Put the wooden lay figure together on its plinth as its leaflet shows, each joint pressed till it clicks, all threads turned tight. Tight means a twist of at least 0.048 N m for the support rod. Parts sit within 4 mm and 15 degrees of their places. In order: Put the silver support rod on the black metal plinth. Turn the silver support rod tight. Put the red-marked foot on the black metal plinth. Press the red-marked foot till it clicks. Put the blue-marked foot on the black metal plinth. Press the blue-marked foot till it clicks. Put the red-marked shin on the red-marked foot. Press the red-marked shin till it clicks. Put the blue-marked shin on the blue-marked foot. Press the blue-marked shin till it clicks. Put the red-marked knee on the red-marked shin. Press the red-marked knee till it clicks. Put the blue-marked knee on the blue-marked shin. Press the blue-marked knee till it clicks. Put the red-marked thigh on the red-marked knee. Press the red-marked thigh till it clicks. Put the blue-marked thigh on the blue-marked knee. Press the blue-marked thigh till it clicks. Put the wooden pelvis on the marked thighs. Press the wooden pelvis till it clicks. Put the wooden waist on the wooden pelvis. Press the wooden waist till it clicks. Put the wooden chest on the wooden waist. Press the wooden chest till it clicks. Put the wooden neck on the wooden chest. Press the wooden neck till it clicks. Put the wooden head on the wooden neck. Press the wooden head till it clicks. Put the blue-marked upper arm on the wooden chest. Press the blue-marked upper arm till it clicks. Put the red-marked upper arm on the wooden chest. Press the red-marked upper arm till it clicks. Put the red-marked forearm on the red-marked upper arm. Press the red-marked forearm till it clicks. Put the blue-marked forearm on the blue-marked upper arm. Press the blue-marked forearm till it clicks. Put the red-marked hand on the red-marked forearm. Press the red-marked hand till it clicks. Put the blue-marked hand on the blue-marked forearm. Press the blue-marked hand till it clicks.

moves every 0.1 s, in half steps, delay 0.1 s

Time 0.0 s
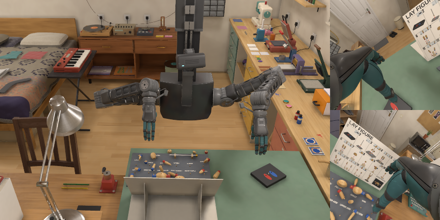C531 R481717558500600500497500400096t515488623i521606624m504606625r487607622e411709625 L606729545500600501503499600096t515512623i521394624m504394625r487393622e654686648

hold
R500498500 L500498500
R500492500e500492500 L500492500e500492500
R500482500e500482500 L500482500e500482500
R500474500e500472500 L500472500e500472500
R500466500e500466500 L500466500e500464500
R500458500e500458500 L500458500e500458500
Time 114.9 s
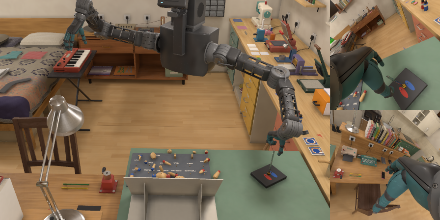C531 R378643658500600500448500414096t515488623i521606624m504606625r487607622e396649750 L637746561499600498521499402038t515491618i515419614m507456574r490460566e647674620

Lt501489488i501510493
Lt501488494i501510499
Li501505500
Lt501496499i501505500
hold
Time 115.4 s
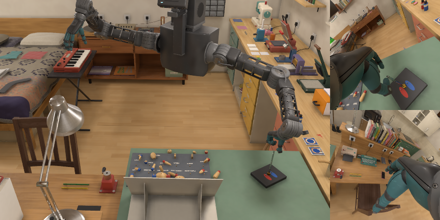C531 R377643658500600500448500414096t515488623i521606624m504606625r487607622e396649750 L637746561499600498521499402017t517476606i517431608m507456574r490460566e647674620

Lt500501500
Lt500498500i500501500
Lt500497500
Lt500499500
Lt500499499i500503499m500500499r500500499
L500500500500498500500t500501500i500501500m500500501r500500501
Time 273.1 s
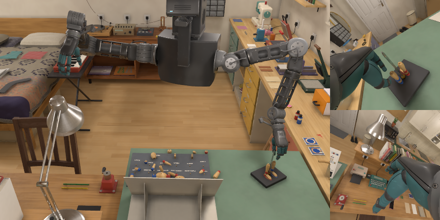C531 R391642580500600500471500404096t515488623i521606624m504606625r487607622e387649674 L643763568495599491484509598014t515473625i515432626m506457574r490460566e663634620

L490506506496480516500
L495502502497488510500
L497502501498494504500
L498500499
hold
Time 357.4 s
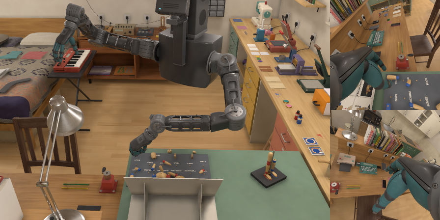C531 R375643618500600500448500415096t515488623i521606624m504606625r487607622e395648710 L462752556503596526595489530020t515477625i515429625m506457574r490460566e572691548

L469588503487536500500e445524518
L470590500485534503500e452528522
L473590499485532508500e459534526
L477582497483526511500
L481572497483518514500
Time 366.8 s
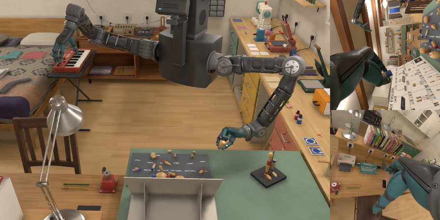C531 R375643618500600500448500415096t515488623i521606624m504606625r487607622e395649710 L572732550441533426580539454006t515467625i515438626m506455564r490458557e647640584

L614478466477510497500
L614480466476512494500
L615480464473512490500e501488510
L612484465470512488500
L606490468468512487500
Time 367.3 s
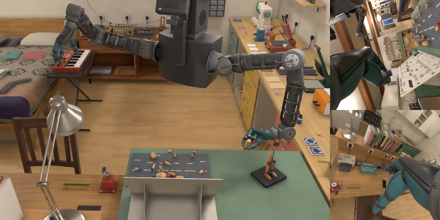C531 R375643618500600500448500415096t515488623i521606624m504606625r487607622e395648710 L601727541435521427576522439006t515467625i515438626m506455564r490458557e647635586

L587504479470510488500
L566516488473510490500
L536522497479506493500
L515520501485504494500
L501512503t502491498i501509497
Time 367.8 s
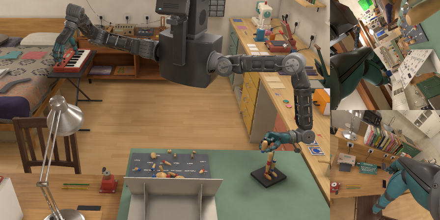C531 R375643618500600500448500415096t515488623i521606624m504606625r487607622e395649710 L615729538430511429571502430006t515467625i515438626m506455564r490458557e648640584

hold
hold
hold
hold
L499500497
hold
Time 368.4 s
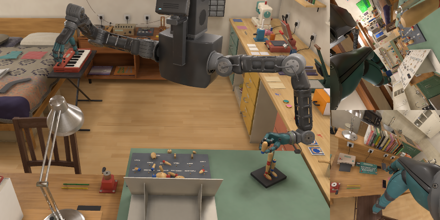C531 R375643618500600500448500415096t515488623i521606624m504606625r487607622e395649710 L615730538430511429571501430006t516468625i515438626m506455564r490458557e648640584

hold
hold
B500500501
B500500510
B500500527
B500500546
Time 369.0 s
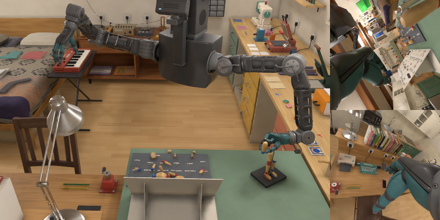C531 R376642615500600500449500414096t515488623i521606624m504606625r487607622e393649706 L617730539432511428573501431006t516468625i515438626m506455564r490458557e650641587

B500500559
B500500564
B500500561
B500500550
B500500532
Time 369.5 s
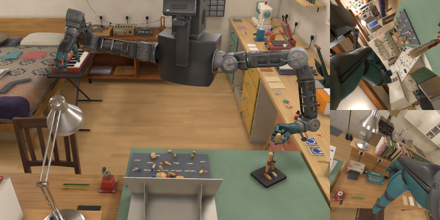C531 R389643585500600501468501405096t515488623i521606624m504606625r487607622e387648677 L640730559447511416585501447006t516468625i515438626m506455564r490458557e663640613

B500500513
Lt500491497
hold
hold
hold
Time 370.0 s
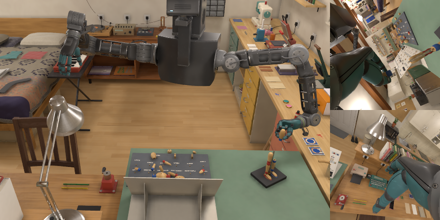C531 R392643580500600500471500404096t515488623i521606624m504606625r487607622e387648674 L644730564451511414587501451006t516468625i515438626m506455564r490458557e664641616

L497510505
L493524510499500497500
L492562511
L496594507
L497610505
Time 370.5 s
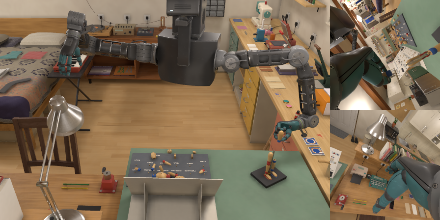C531 R392643580500600500471500404096t515488623i521606624m504606625r487607622e387649674 L643738565451511414587500450006t516468625i515439626m506455564r490458557e665650614

L499604502
L500578500
L500550500
L502522501
hold
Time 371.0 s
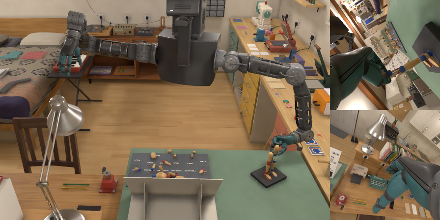C531 R392643580500600500471500404096t515488623i521606624m504606625r487607622e387648674 L643758566450511414587500450006t516468625i515439626m506455564r490458557e664666611

L500502500
hold
hold
L501500498
L501502494499500497500
L499504488498500495500
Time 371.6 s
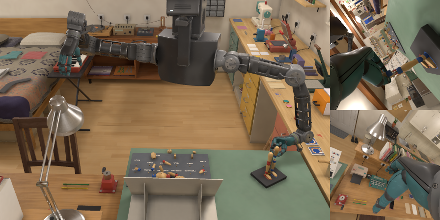C531 R392643580500600500471500404096t515488623i521606624m504606625r487607622e387648674 L643759565451511414587500450006t516468625i515439626m506455564r490458557e664667611

L499504488498500495500
L500504491
L500506496
L500510500
L499512502
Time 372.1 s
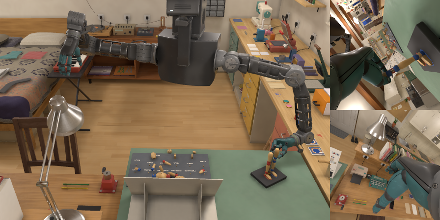C531 R392643580500600500471500404096t515488623i521606624m504606625r487607622e387648674 L643760564451512414587497450006t516468625i515439626m506455564r490458557e664668611

L499512502
L500510500
hold
L500504500
L500502500
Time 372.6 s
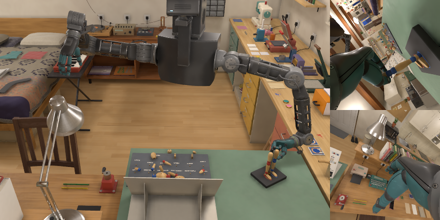C531 R392643580500600500471500404096t515488623i521606624m504606625r487607622e387648674 L643763564451512414587497450006t515467625i515438626m506455564r490458557e663670611

hold
L500500500
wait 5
Lt500495499i501506499
Lt500499500i500501500
Lt500502500i500499500
Lt500504500i500497500
Lt500507500i500494500m500500501r500500501
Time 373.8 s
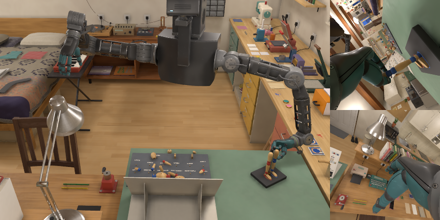C531 R392643580500600500471500404096t515488623i521606624m504606625r487607622e387649674 L643763564451512414587497450008t515469625i515437626m506455564r490458557e663670611

Li500494499m500500502r500501504
Lt500503500i500497500m500503505r500501505
Lm500501504r500501505
L501500503i500501500r500501505
L505498512503496499500m500500502
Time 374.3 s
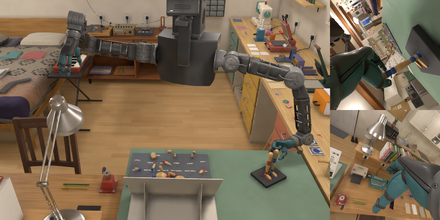C531 R392643580500600500471500404096t515488623i521606624m504606625r487607622e387648674 L643763564451512414587497450015t515475625i515431626m506457569r490459563e663670611

L506496519505490498500m500500502
L503494524512482495500m500500502
L496494525516476495500m500500502
L492490523521470495500m500500502
L488490518522466496500m500500502
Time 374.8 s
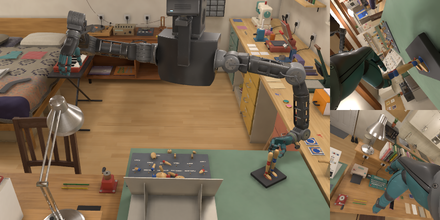C531 R392643580500600500471500404096t515488623i521606624m504606625r487607622e387649674 L643762569464521409593499463015t515475625i515432625m506457571r490460566e665661612

L488488514524466497500m500500502
L488488514526466498500m500500502
L488486514525468500500
L486486513524468502500m500499501
L486486513523466503500
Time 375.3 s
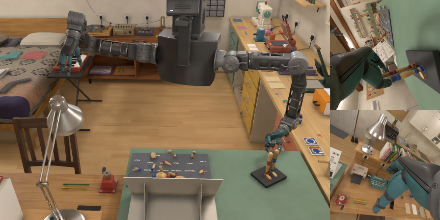C531 R392643580500600500471500404096t515488623i521606624m504606625r487607622e387649674 L641759572492541409600502492015t515475625i515432625m507457574r490460566e665647614

L487486511525466504500
L490486510524466506500
L489484508523468508500
L489482508523468508500
L490480506522468510500
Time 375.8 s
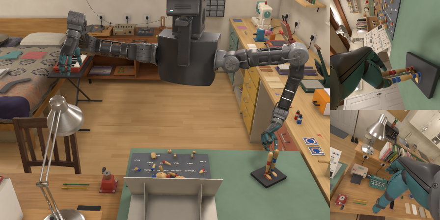C531 R392643580500600500471500404096t515488623i521606624m504606625r487607622e387649674 L639756576515560421597505522015t515475625i515432625m507456574r490460566e663636616

L494480503523466512500
L495480502522466514500
L496480500519466515500
L496480498519468515500
L498478495518468517500
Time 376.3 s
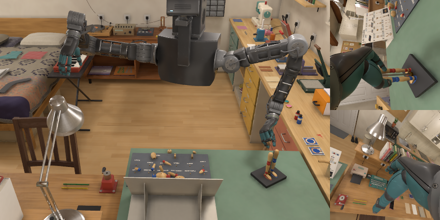C531 R392643580500600500471500404096t515488623i521606624m504606625r487607622e387649674 L638752577528576441586508551015t515475625i515432625m507456574r490460566e660626618

L500478491517468518500
L503480490516466520500
L504480488516466520500e489472521
L505480487514468521500
L506482485513468523500
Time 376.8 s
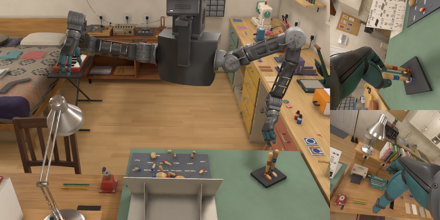C531 R392642580500600500471500404096t515488623i521606624m504606625r487607622e387648674 L638747576529588462565510575015t515475625i515432625m507456574r490460566e657618622

L507486483510468524500
L510488482510466524500
L510490482507466524500
L510490481506468526500
L510496482505468525500
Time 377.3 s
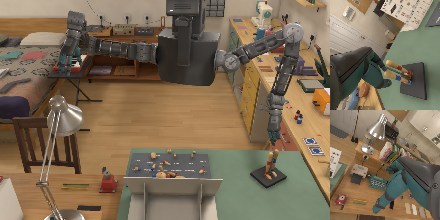C531 R392643580500600500471500404096t515488623i521606624m504606625r487607622e387648674 L640744572518596477538514591015t515475625i515432625m507456574r490460566e656615626

L511502483503468524500
L509508487502468526500
L510510490500472525500
L506510494499478518500
L503508499499484511500
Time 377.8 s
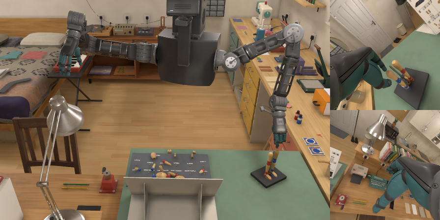C531 R392643580500600500471500404096t515488623i521606624m504606625r487607622e387648674 L642746569502598482509518598015t515475625i515432625m507456574r490460566e658619628

L500504500
hold
hold
hold
L498502504499500502500
L497504505496498503500
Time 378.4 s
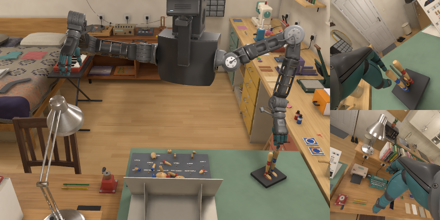C531 R392643580500600500471500404096t515488623i521606624m504606625r487607622e387648674 L642746569500598482504518598015t515475625i515432625m507456574r490460566e658620628

L497506505
L498506504
hold
L500502500
hold
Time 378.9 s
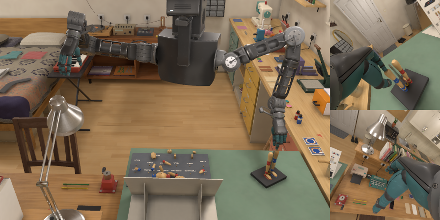C531 R392643580500600500471500404096t515488623i521606624m504606625r487607622e387648674 L641748569499598480502520598015t515475625i515432625m507456574r490460566e659621628

hold
L500504500
L500508500
hold
hold
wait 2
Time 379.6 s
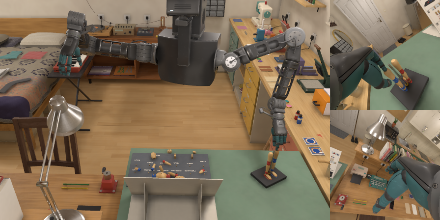C531 R392643580500600500471500404096t515488623i521606624m504606625r487607622e387648674 L641748569499598480503520598015t515475625i515432625m507456574r490460566e659622628

L500506500i499500500
L500508500
L501510503
L500508504502500501500i500501500
hold
hold
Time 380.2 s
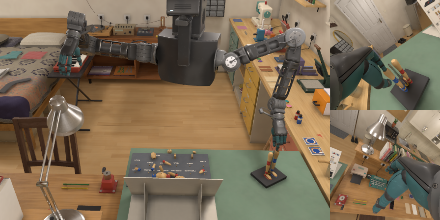C531 R392643580500600500471500404096t515488623i521606624m504606625r487607622e387648674 L641749569499598479503521598016t515475625i515431625m507456574r490460566e660622628

Li500502500
L501510503
L503512504
L503514504i500502500
Li500503500
Li501503500
